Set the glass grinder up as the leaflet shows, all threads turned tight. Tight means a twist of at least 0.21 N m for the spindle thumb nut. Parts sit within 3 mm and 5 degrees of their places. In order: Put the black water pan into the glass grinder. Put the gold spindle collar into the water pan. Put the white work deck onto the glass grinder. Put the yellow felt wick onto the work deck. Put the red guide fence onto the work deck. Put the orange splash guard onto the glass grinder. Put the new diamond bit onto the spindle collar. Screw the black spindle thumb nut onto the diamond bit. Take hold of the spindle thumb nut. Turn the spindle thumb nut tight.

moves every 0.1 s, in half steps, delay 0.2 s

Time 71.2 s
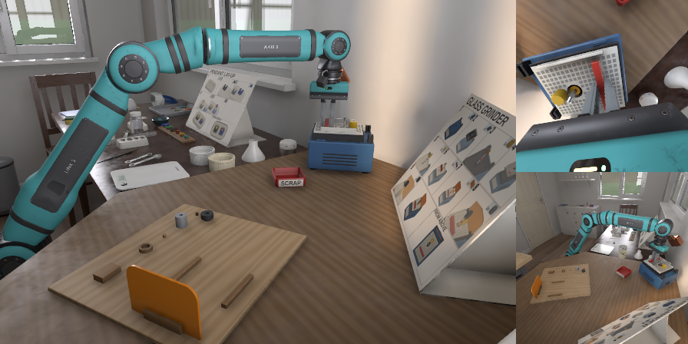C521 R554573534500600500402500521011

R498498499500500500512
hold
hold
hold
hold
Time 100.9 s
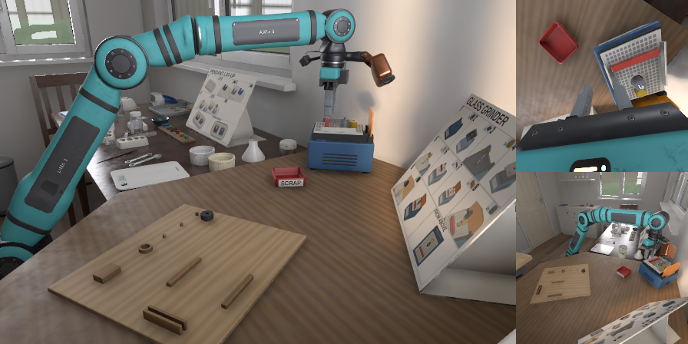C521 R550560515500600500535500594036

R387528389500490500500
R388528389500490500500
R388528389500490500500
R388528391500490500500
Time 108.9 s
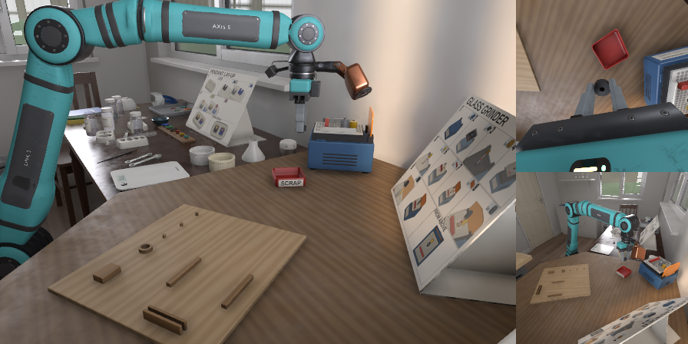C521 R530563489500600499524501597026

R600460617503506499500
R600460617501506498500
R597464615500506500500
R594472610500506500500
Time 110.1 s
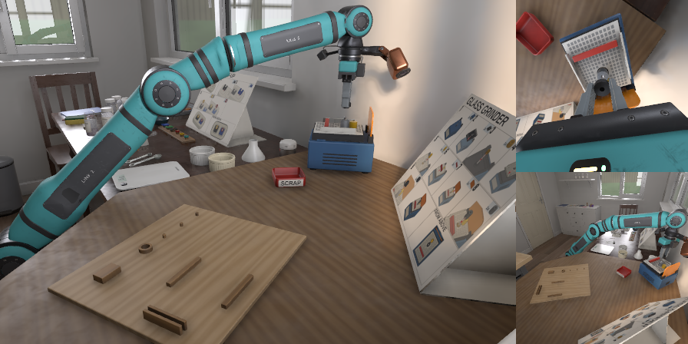C521 R567557532499600500532500595026

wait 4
R497496497
R495496496
hold
hold
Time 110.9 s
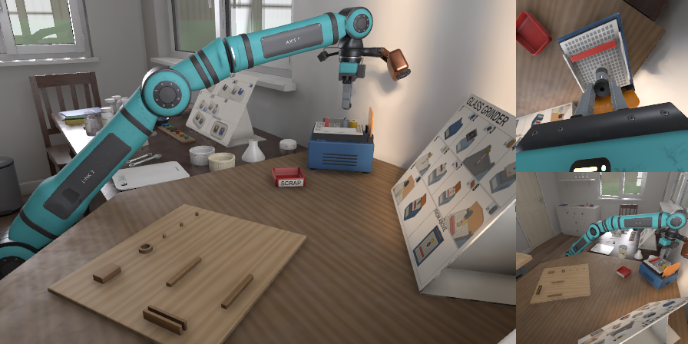C521 R567558532499600500532500595026

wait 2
R496506498
R496518498
R496528498
R498530499
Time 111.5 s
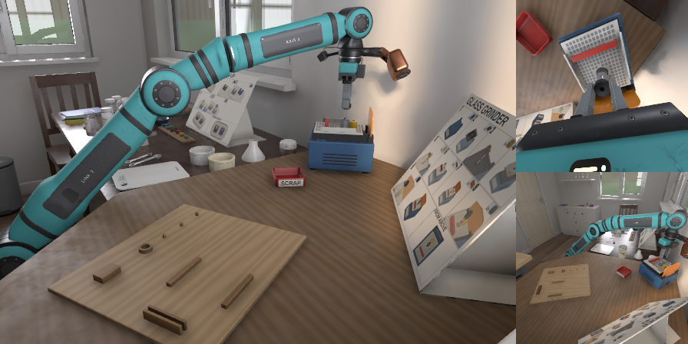C521 R567558532499600500532500595026

R498524499
R498518499
R496514498
R496510498
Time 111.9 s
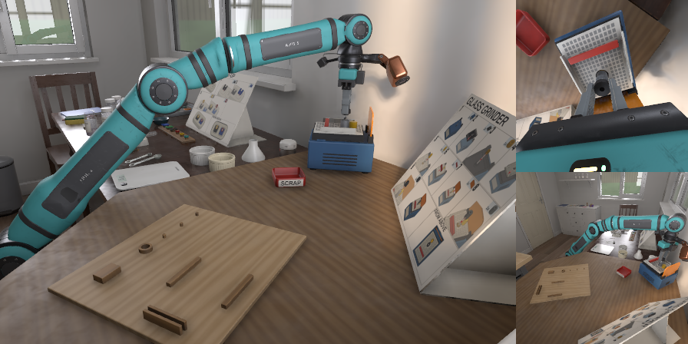C521 R567563532499600500532500595026

R496508498
hold
hold
hold
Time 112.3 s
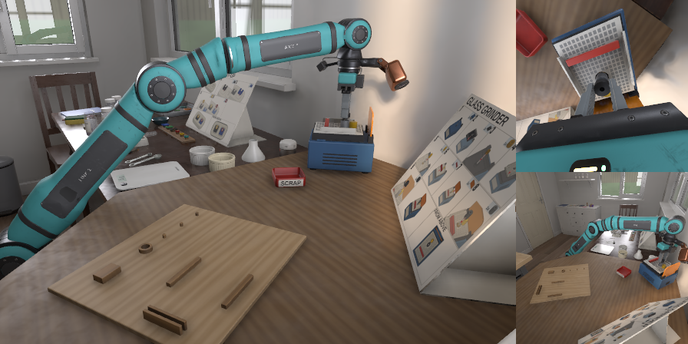C521 R567565532499600500532500595026

R499500497500544500500
R499500497500588500500
R499500497498626499500
R499500497498642499500
R497500497498648499500
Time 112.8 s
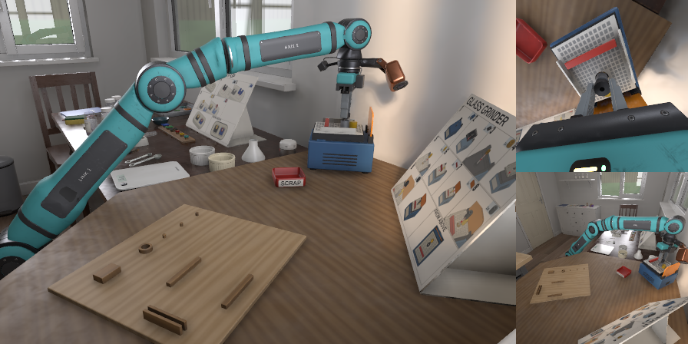C521 R567565532499600500546500589026

R497498497498650499500
R497498497500650500500
R497498497500650500500
R497498497500650500500
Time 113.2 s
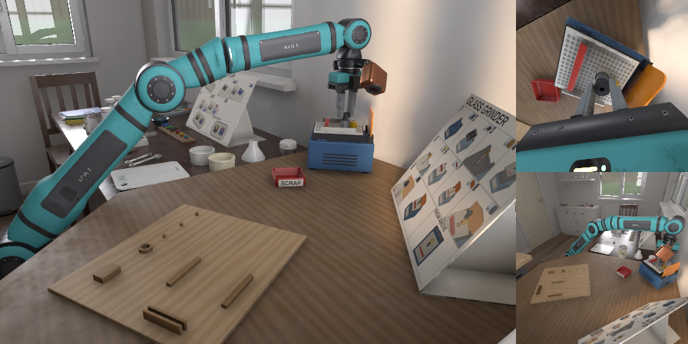C521 R567565532500600500594500534026

R495498496499650502500
R495498496499650502500
R495498496499644502500
R495498496499606502500
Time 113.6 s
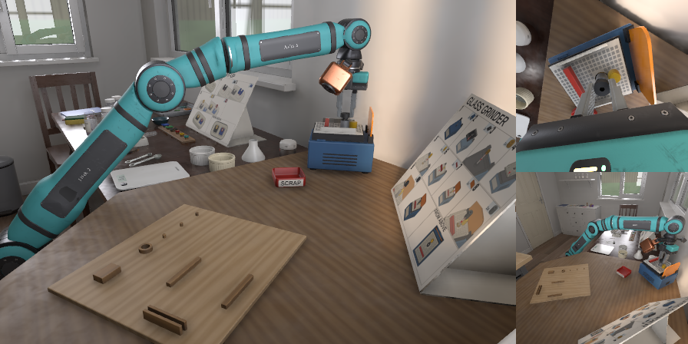C521 R568565532501600500590500457026

R494498498499564502500
hold
hold
hold
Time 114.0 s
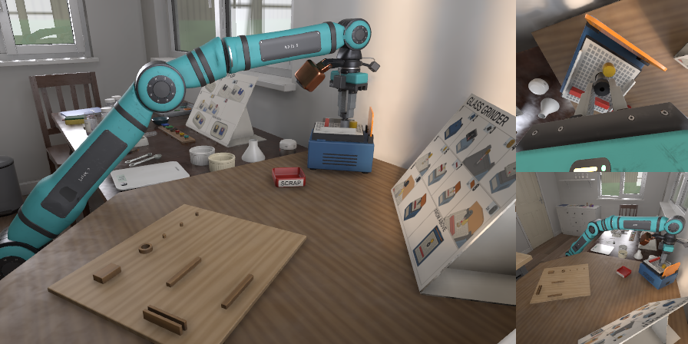C521 R568565532500600500548500412026

hold
R494498498500500500510
hold
hold
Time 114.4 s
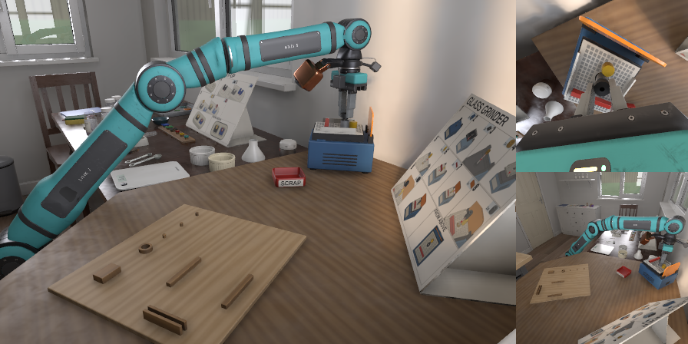C521 R568565532500600500544500410026

hold
R499498497499494502500
R497498497499458502500
R496496498500414500500
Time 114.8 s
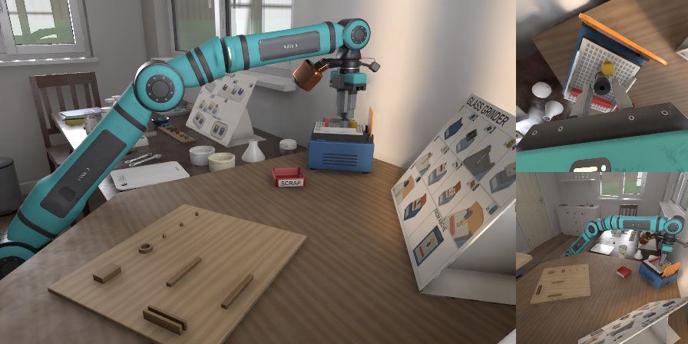C521 R567565532501600500545500410036

R496496498500378500500
R498496499500360500500
R498496499500354500500
R498498499500352500500
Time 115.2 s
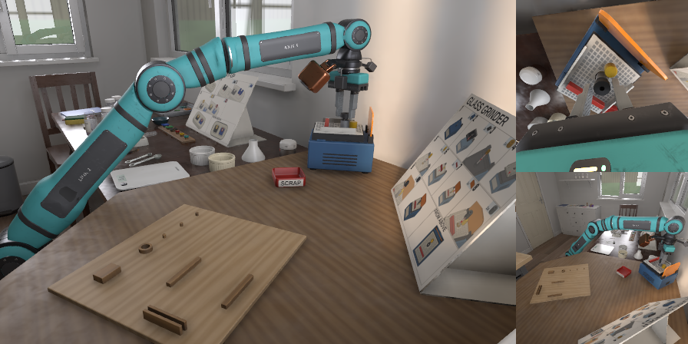C521 R567565532500600500571500430036

R496496498500352500500
R496496498501352498500
R496496498501352498500
R498496499501352498500
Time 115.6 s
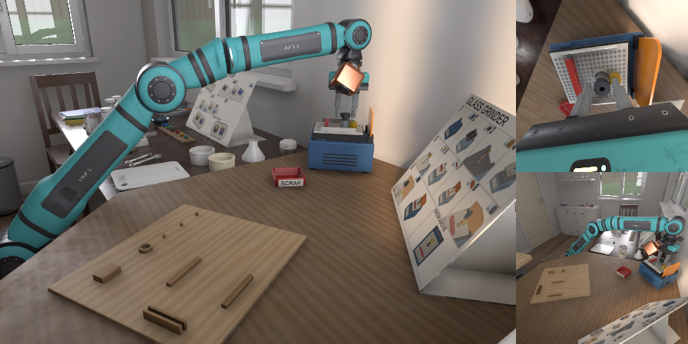C521 R567566532499600500600501499036

R499496497500350500500
R499496497500358500500
R498498499500394500500
R496496498
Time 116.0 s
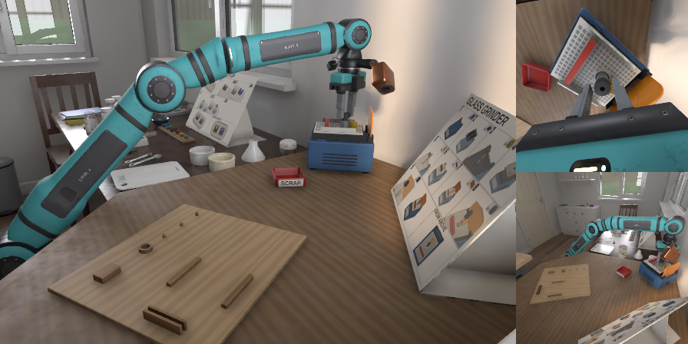C521 R567565532500600500571500570036

R496496498501474498500
R496496498501492498464
hold
hold
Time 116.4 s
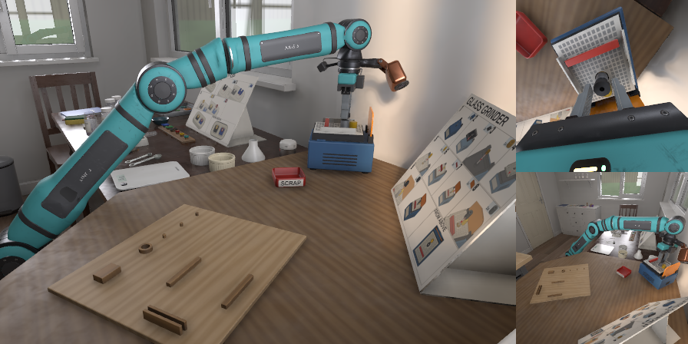C521 R567565532499600499533501594036

hold
R496496498500508500500
R496496498500544500500
R496496498500586500500
R497496497500622500500
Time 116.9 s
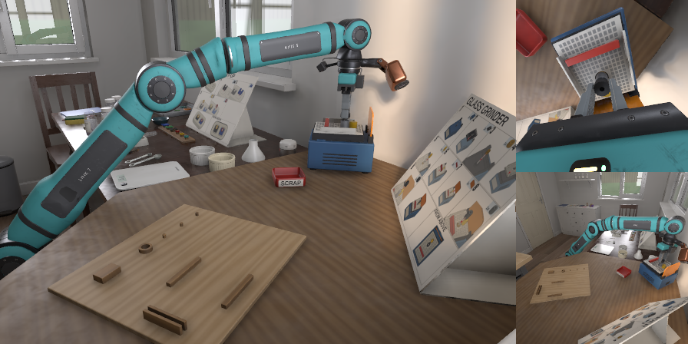C521 R567565532500600500532500595026

R497496497500640500500
R497496497500646500500
R497496497500648500500
R496496498500648500500
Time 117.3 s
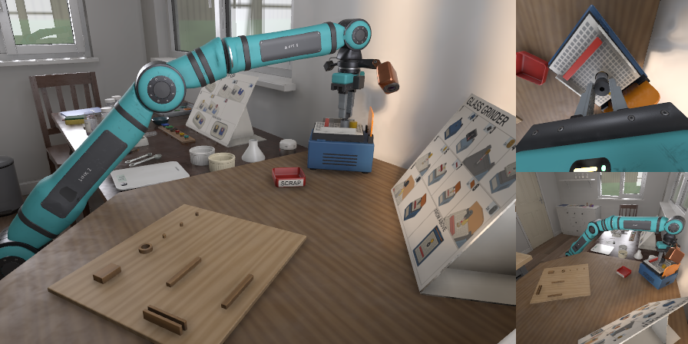C521 R567565532500600500575500566026

R496496498500648500500
R496496498500648500500
R496496498500648500500
R497496497500648500500
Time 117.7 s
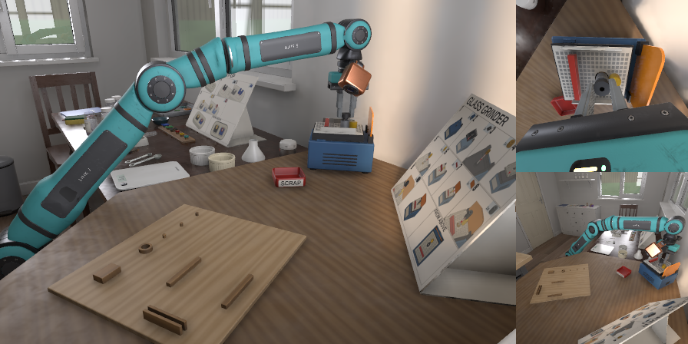C521 R567566532500600500600500494026

R497496497500642500500
R497496497500606500500
hold
hold
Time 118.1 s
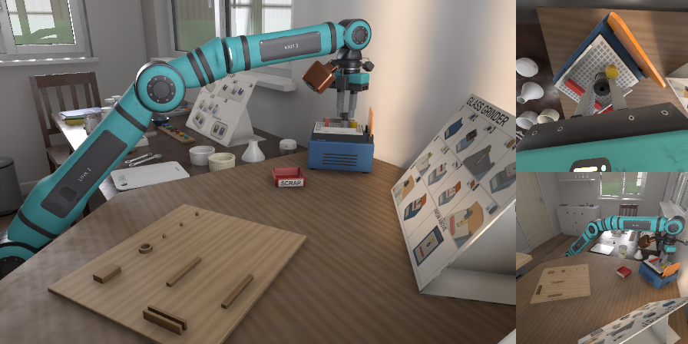C521 R568566532500600500567500426026

hold
hold
hold
R496496498500500500510
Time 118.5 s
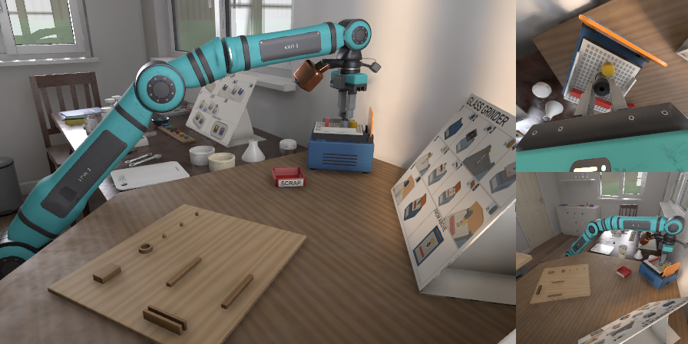C521 R568566532500600500545500411026

hold
hold
R496498498
R496498498500492500500
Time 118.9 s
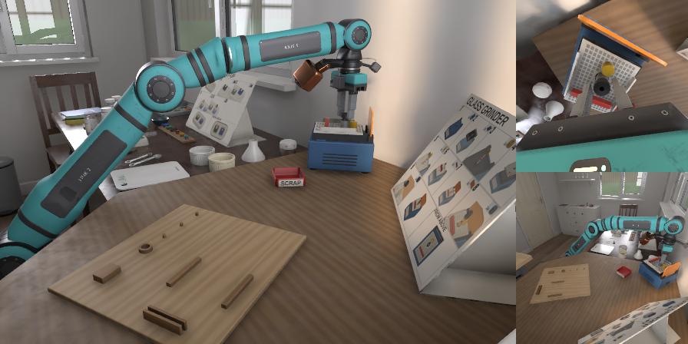C521 R567565532500600500544500410036

R496498498500456500500
R496496498500414500500
R498496499500378500500
R498498499500360500500
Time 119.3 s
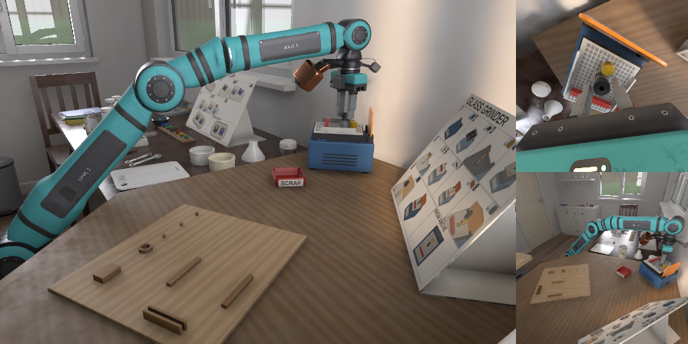C521 R567566532500600500548500412036

R498498499500354500500
R496498498500352500500
R496496498501352498500
R496496498501352498500
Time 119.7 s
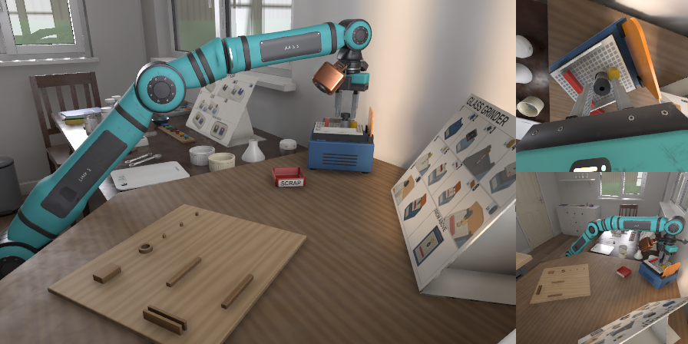C521 R567566532499600500592501461036

R496494498501352498500
R499496497501352498500
R498496499501352498500
R498496499501358498500
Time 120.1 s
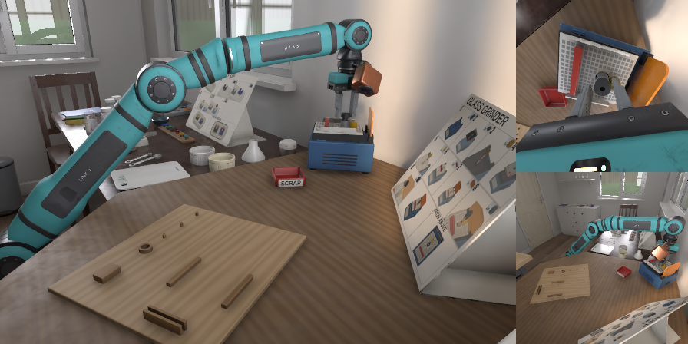C521 R567566532499600500593501538036

R496496498501394498500
hold
hold
R499496497500492500464
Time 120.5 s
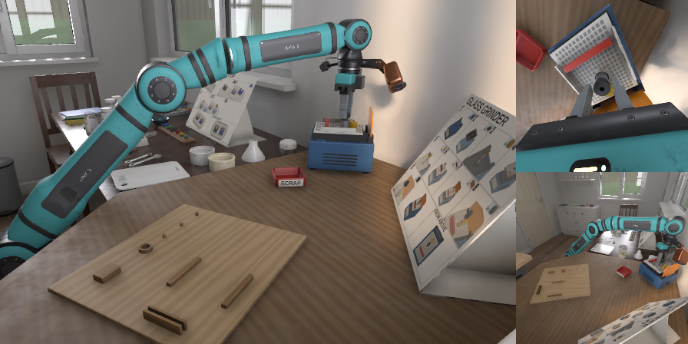C521 R567566532499600500543500590036

hold
hold
hold
R499498497501508498500
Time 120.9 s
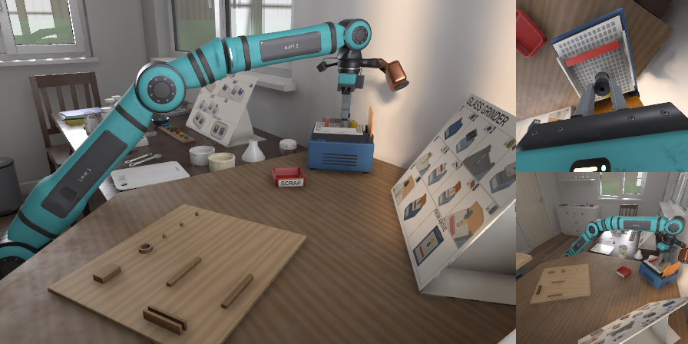C521 R567566532499600500532500595026

R499498497500544500500
R499498497500586500500
R499498497500622500500
R497498497498640499500
R497498497498648499500
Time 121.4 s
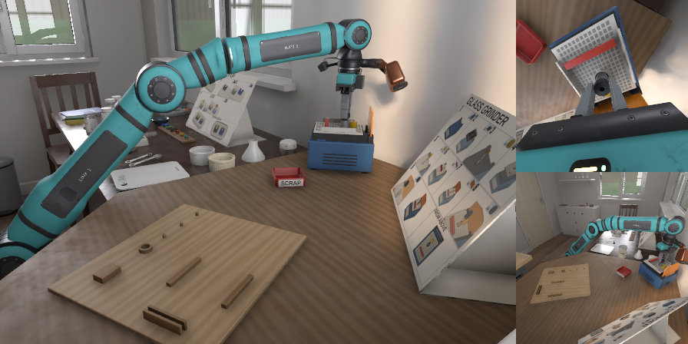C521 R567566532499600500547500589026

R497498497498650499500
R497498497500652500500
R497498497500650500500
R497498497500650500500
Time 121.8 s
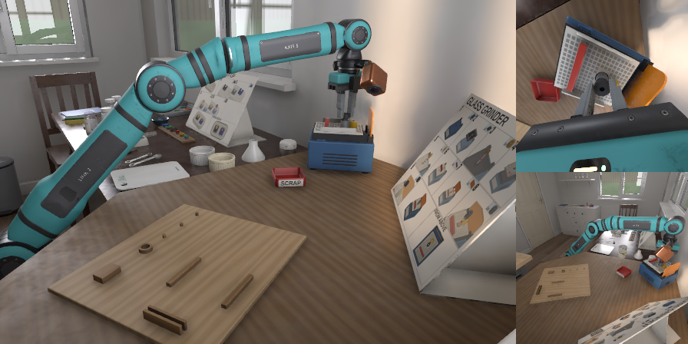C521 R567566532500600500594500534026

R497498497500650500500
R497498497499652502500
R497498497499644502500
R495498496499608502500
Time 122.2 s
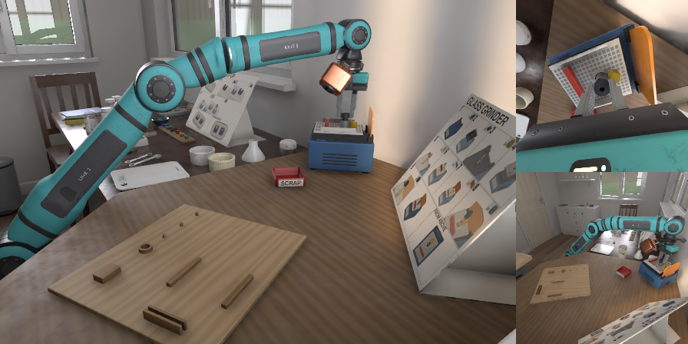C521 R568566532500600501591500457026

hold
hold
hold
hold
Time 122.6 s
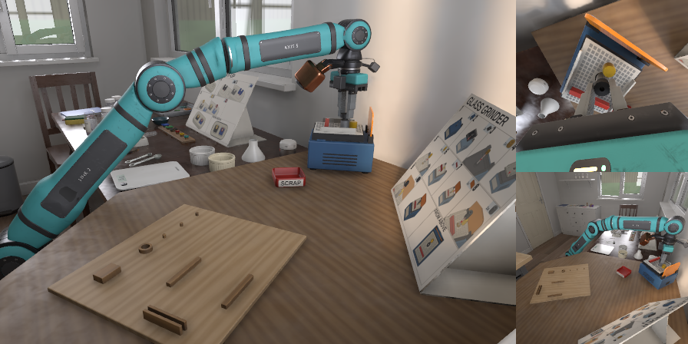C521 R568566532500600500548500412026

hold
R494498498500502500510
hold
R496496498
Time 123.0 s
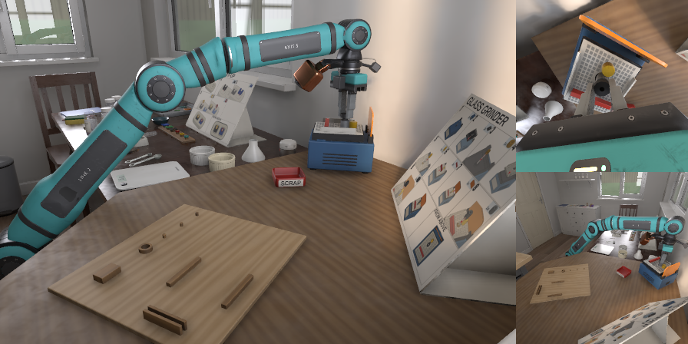C521 R568566532500600500545500411026

hold
R498496499499494502500
R498496499500456500500
R496498498500414500500
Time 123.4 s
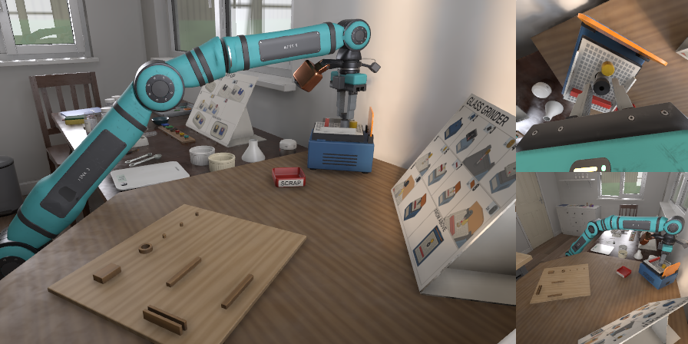C521 R567566532500600500544500410036

R496498498500378500500
R496496498500360500500
R498496499500354500500
R498496499500352500500
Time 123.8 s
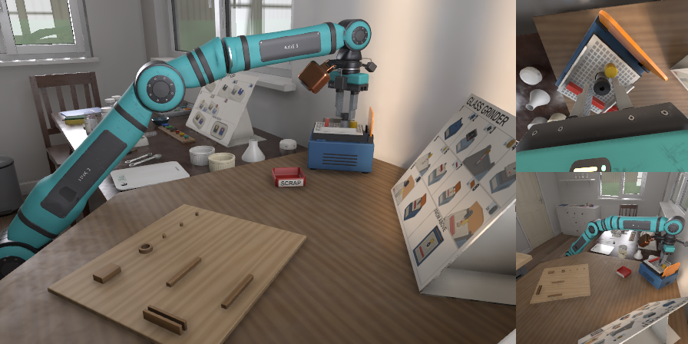C521 R567566532500600500571500430036

R498496499501352498500
R496496498501352498500
R496496498501352498500
R497496497501352498500
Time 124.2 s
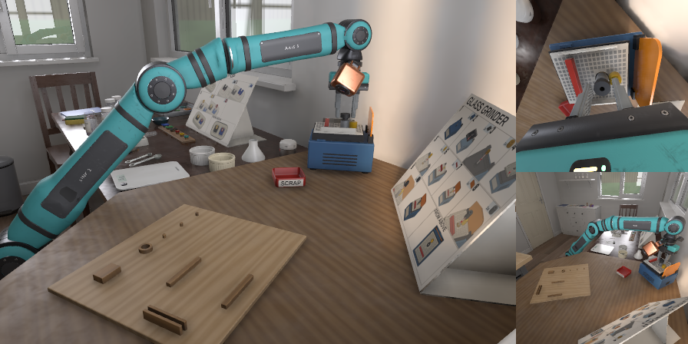C521 R567566532499600500600501499036

R499498497501352498500
R498498499501358498500
R496496498501394498500
R496496498
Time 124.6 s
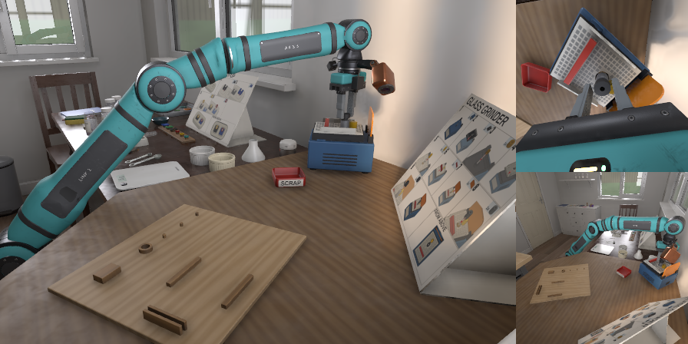C521 R567566532499600500571500570036

hold
R499496497500492500464
hold
hold
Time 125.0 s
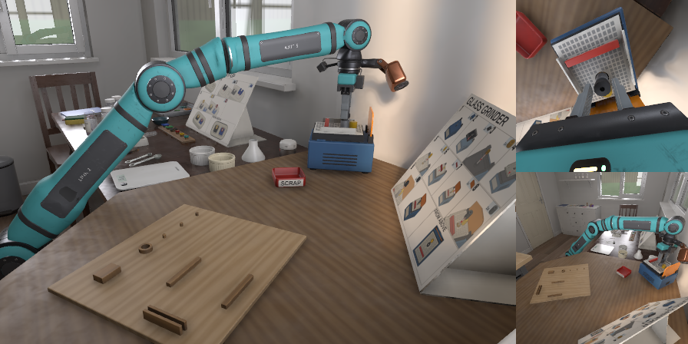C521 R567566532500600500533500594036

hold
R496498498500508500500
R496498498500544500500
R496498498500586500500
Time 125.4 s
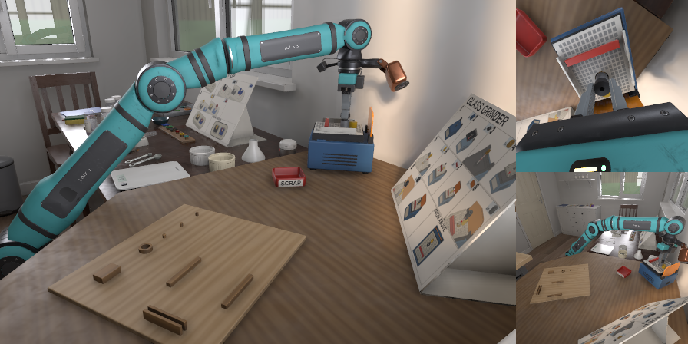C521 R567566532499600500532500595026

R496498498500622500500
R496498498500640500500
R497498497500646500500
R497498497500648500500
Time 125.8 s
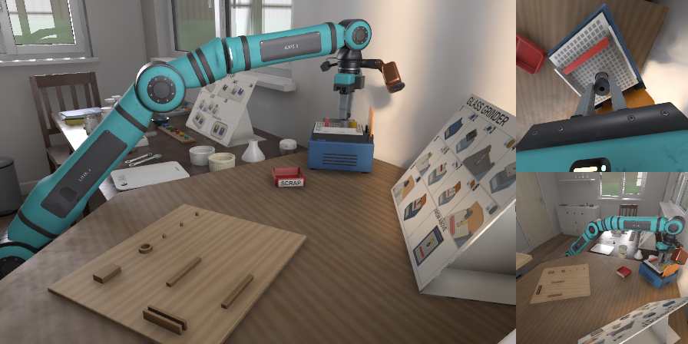C521 R567566532500600500561500579026

R497498497500648500500
R497498497500648500500
R496498498499648502500
R496498498499648502500
